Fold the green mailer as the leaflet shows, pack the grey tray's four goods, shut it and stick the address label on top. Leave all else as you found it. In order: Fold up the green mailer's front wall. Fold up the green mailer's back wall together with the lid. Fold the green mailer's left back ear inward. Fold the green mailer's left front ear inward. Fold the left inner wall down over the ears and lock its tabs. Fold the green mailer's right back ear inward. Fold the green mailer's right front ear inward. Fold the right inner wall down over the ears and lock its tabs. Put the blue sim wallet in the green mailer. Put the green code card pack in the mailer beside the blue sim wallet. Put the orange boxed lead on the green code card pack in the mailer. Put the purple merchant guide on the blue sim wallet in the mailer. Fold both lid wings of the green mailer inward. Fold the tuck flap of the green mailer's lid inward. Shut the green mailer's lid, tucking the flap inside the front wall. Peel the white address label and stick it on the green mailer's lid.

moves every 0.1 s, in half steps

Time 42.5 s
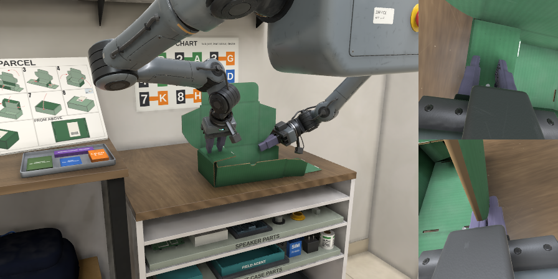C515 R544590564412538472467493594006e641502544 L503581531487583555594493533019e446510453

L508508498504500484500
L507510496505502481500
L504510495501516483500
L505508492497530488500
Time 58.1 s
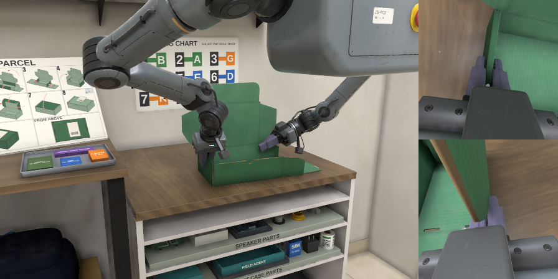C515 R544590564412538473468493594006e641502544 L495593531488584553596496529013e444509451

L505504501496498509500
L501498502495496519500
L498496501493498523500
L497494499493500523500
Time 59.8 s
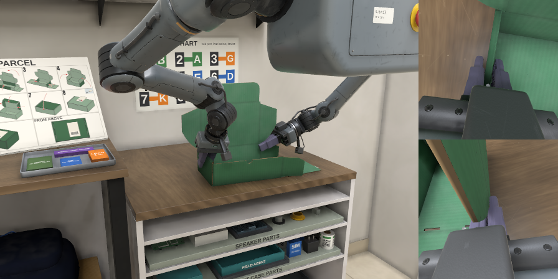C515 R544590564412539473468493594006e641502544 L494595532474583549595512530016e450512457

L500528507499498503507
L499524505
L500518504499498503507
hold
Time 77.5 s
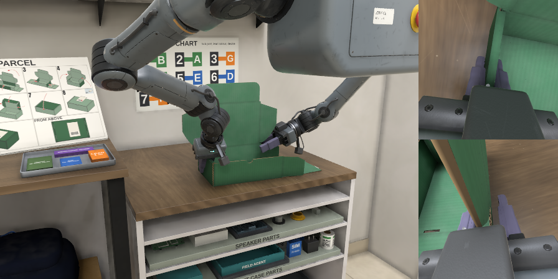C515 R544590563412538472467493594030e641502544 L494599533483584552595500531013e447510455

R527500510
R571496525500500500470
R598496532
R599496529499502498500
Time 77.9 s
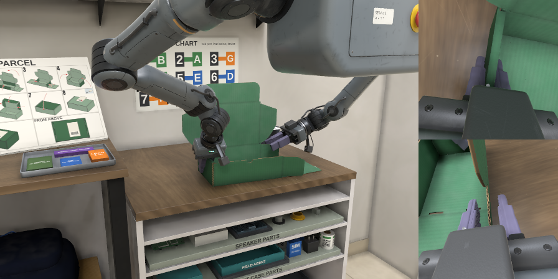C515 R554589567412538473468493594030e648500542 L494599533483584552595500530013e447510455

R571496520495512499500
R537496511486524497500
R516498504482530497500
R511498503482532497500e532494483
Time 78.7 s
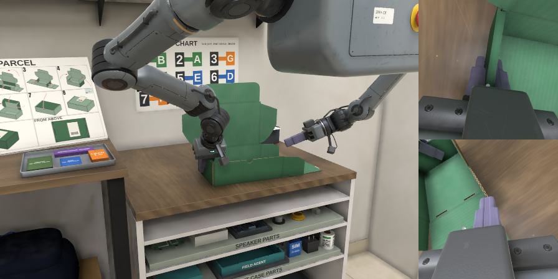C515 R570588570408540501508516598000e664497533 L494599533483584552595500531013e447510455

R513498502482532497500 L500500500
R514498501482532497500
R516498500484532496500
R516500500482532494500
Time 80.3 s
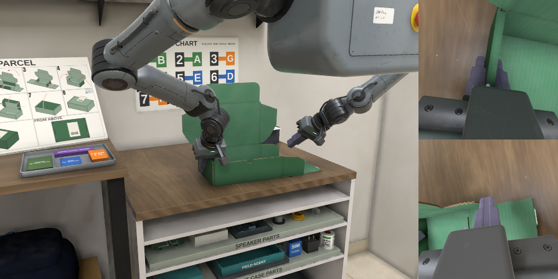C515 R573589570443565550582550528000e671494528 L494599533483584552595500531013e447510455

R502500499
hold
R500500500500500500500
R488514512500502500500
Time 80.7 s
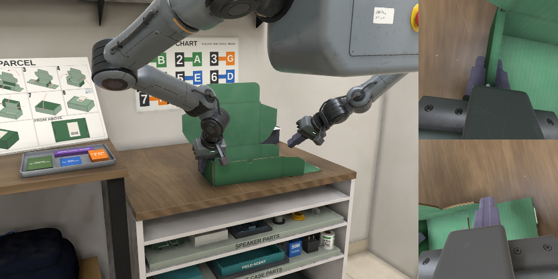C515 R573589570444565550582550527000e671494528 L494599533483584552595500530013e447510455

R471536529
R464542533e452528529
R472532524
R483516503
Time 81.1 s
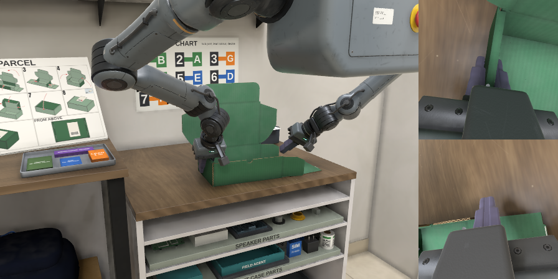C515 R567597576444565551582550527000e663500533 L494599533483584552595500530013e447510455

R489508478
R494502459
R498500450
R489498451497500499500
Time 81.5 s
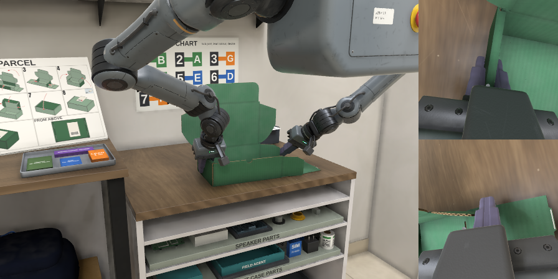C515 R566598569444566551583549527000e663501532 L494599533483584552595500531013e447510455

R475496459495498499500
R464494459492494495500
R461494451491492489500e477498516
R455494448490492483500e463498524
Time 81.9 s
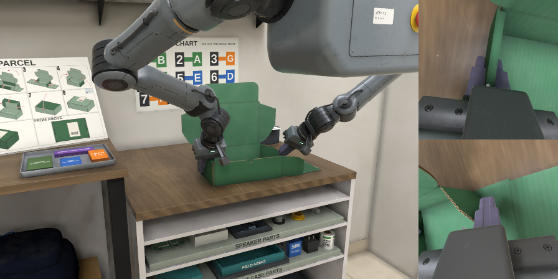C515 R560597559446571546584547527000e660502534 L494599533483584552595500531013e447510455

R443494455488492479500e446502530
R440492471487490478500e436500534
R447490485486490476500e426496535
R454492497486492476500e422496533
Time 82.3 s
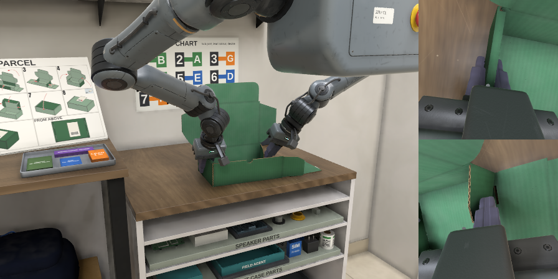C515 R548595552456583535589535529000e647502541 L494599533483584552595500530013e447510454

R455494504485494479500e419496528
R459496509488496484500e429496522
R464498514497498490500
R473500517500500496500
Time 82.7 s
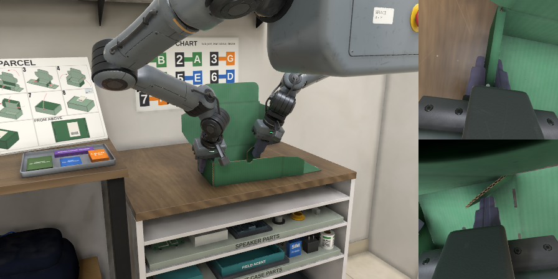C515 R539594554466590527592526529000e632502546 L494599533483584552595500531013e447510455

R480500514
R487500513
hold
hold
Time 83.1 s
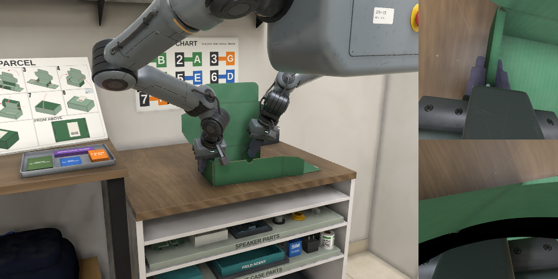C515 R536595556466590527592526529000e629502547 L494599533483584552595500531013e447510455

hold
R505474492499500498500
R509434480495498496500e506464510
R527426463491498493500
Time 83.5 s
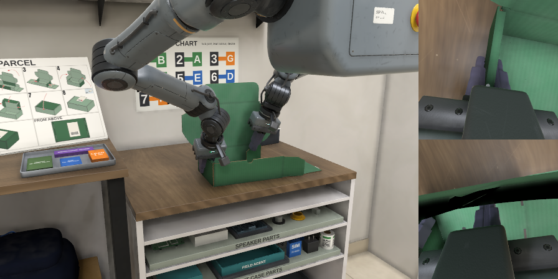C515 R537585553467591525592525529000e630498548 L494599533483584552595500531013e447510454

R552452447491498493500
R573480431491498493500
R580494428490498492500
R580498431493498492500e548490487
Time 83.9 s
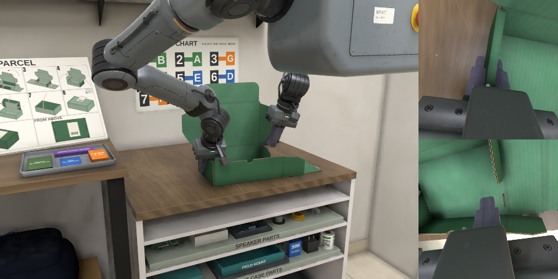C515 R553581538472594518593522529000e640495546 L495599533484584552595500531013e447510455

R580500431493498492500e550488486
R580506431490498492500e550496482
R576516433490498492500e551500481
R556542450491498493500
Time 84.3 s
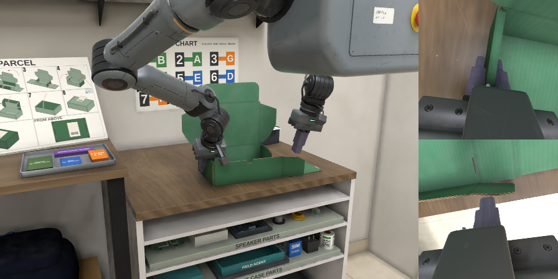C515 R570584524477597512594519529000e651494542 L494599533483584552595500530013e447510455

R527576475491498493500
R507570508492498495500
R498532539
R495504554
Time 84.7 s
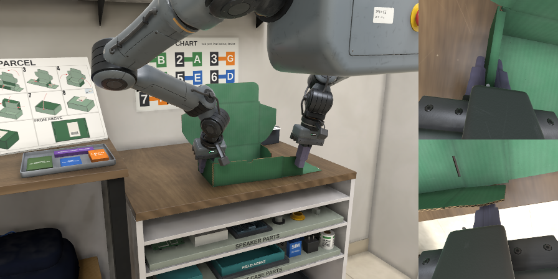C515 R571595527479598508594517530000e653498540 L494599533483584552595500531013e447510454

R489496556
R476496549500500500500
R466498544499500498500e465494519
R454498537496500498500
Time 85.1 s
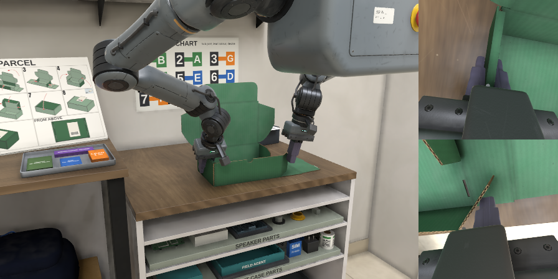C515 R566594538480598506594517530000e649497542 L494599533482584551595500532013e447511455

R443498525495498499500
R442498512495498499500
R446500500495500499500
R453500488495500499500
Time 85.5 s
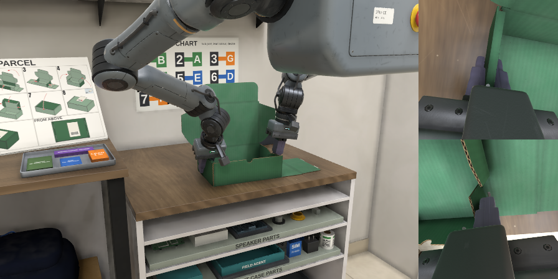C515 R555594540481598502594517530000e636498546 L494599533483584552595500531013e447510455

R456500477495500499500
R462500472
R470500466
R481502469e476502503
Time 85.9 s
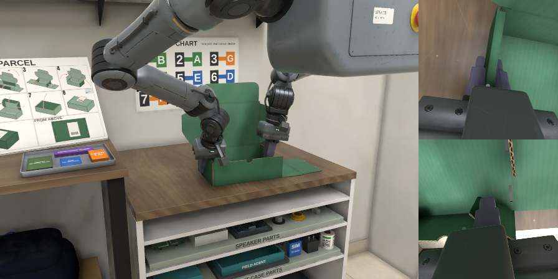C515 R546594533482598500594517529000e627501547 L494599533484584552595500530013e447510455

R489502474
R495500480500498500500
R499500482
R500500488
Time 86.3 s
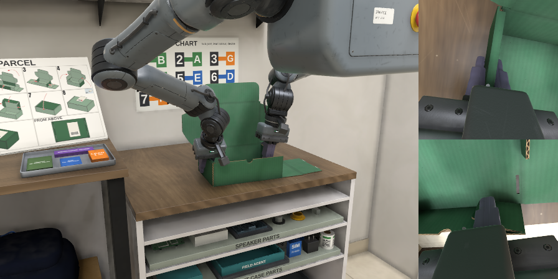C515 R545594529482598500594517530000e625501548 L494599533484584552595500530013e447510454

hold
R499500498
hold
hold
R501494502
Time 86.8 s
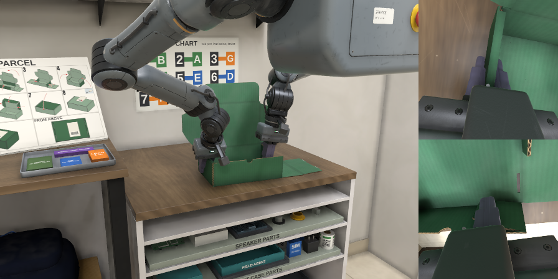C515 R545594529482598500594517530000e624501547 L494599533484584552595500530013e447510454

R501460509506502506500
R504426519510502513500
R533432532514502515500
R565458538514502515500 L502500499
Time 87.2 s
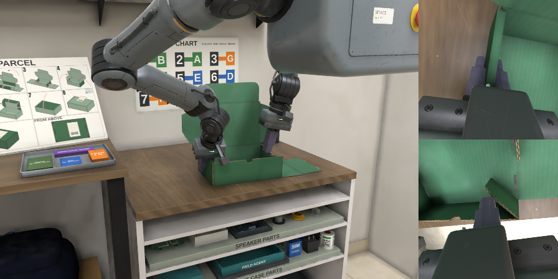C515 R546584531476597505593522530000e634496547 L494599533483584552595500530013e447510455

R581478542513502513500 L502500492501498495500
R586490542513502513500e626470454 L503500486502494492500
R586494542511502514500 L501498483504494491500
R589492542511502514500 L504498484505494490500
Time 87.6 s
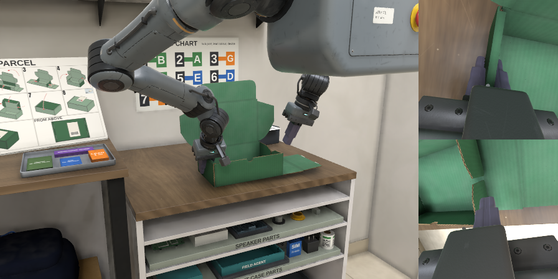C515 R566579542465592516590529531000e661490537 L495599531486584553594495534013e445510452

R588492541513502513500 L501500483504494488500
R585492540513502513500 L501500483503496489500
R587492543511502514500 L500498484504496491500
R584496543511502514500 L503498486504494491500
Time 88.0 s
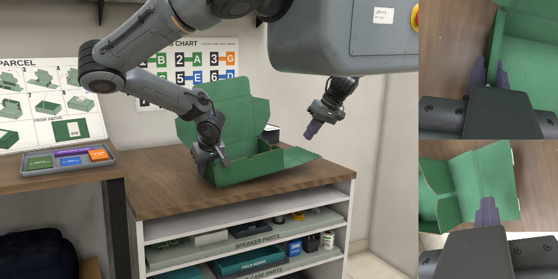C515 R586577551456586525588535533000e682482519 L495599527490583554592487537013e442511446

R564524541514502515500 L502500492503496493500
R540556539514502515500
R510578532509502511500
R487582522506502506500 L498498501
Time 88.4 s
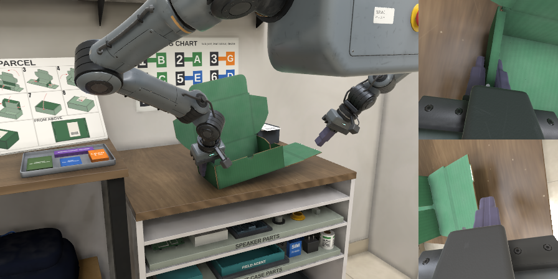C515 R596585558449580532585540535000e685482516 L495599526491583555591484538013e441511445

R485554509
R494518501
hold
R500500500
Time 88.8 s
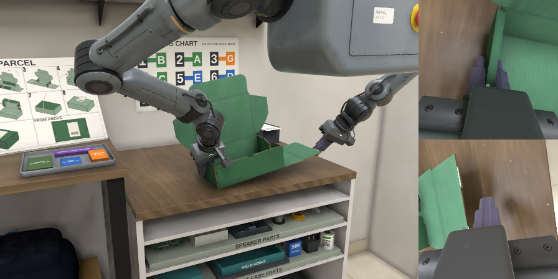C515 R594594560448578534584541535000e682487519 L495599526491583555591484538013e441511445

R495500499
R481498495498498501500
R470492490499498503500
R473466490500500504500 L500498500499500503500
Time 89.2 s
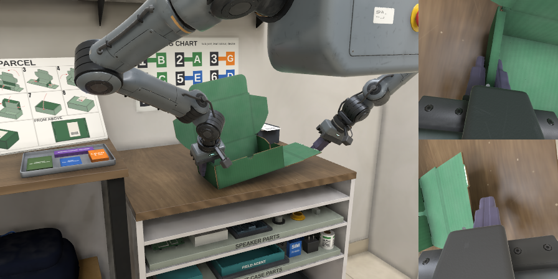C515 R590594559447578533583542535000e681488520 L495599526491583555591484538013e441511445

R479438492499500505500 L500500500498500504500
R473426493497500507500 L505502501497500507500
R460428487495500508500 L504500502496500509500e512500521
R447442483493498511500 L503500501495502510500
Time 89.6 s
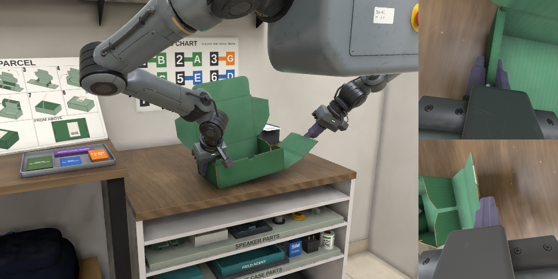C515 R584579557443576532581547534000e684483518 L496599526487584553591489539013e443512448

R443460483493498511512 L503500501496502512500
R443478483491496508500 L504500500496502512500
R449492484491496505528 L504500500496502509500
R451498488499500498500e470516532 L503500501497502507500
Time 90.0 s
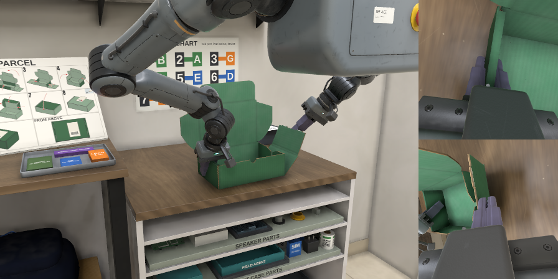C515 R572573553438574526578554533009e680485521 L496599526480584550592498540013e447513451

R453500488509502488536e459516541
R456502489515502479500
R461504493517502474524
R469504495516502476500 L501498502500502500500
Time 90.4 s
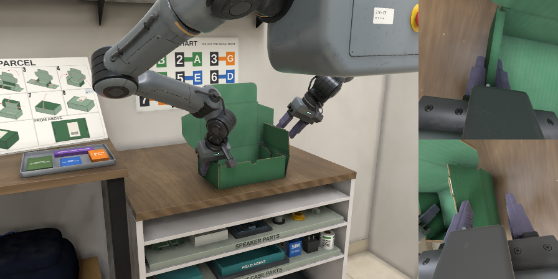C515 R562574551449579533585539536059e670489531 L496599526479584550592500540013e447514452

R477502500512502481500
R483504499510502482500
R482506497510502482513
R480508498512502477500
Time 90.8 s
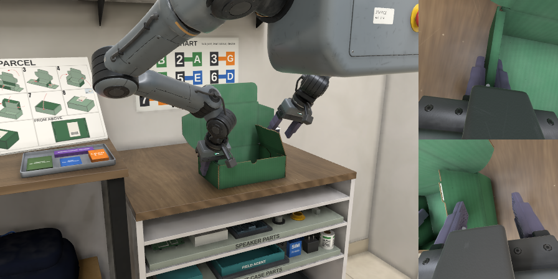C515 R558574550461582541589524538074e658493539 L496599526479584550592500539013e447514452

R478510499515500470506
R478512499514500473500
R480516498510502478505e393514527 L502498499
R484524496506502487500
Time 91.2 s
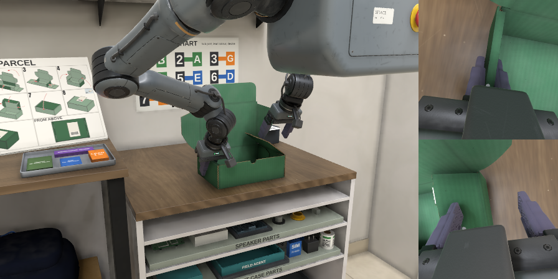C515 R553577550477584549592503540085e635496547 L496599526478584549592500540013e448514452

R486526497
R496520498
hold
hold
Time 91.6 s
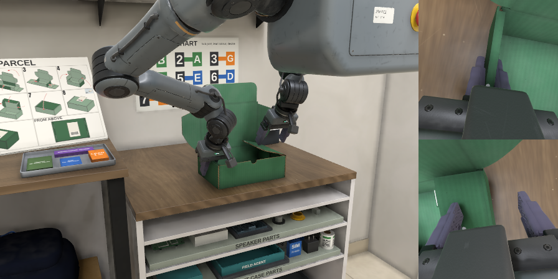C515 R551580549478584550592501539085e631498547 L496599526478584550592500540013e448514452

hold
R491518501502498499497
R485536502502498499481
R483540499
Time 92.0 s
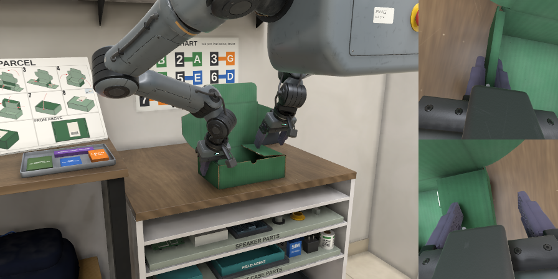C515 R550584550478584550592500540085e630500547 L496599526478584550592500540013e448514452

R485536495500500500473
R490536495
R493536497499500498480e487512498
R497536499e488508500
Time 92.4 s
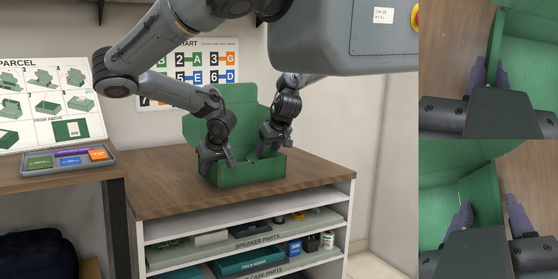C515 R547591549478584550592500540051e627504546 L496599526479584550592500539013e448514452

R500532500500500500493e493506497
R502528499
R503522501
R503512501
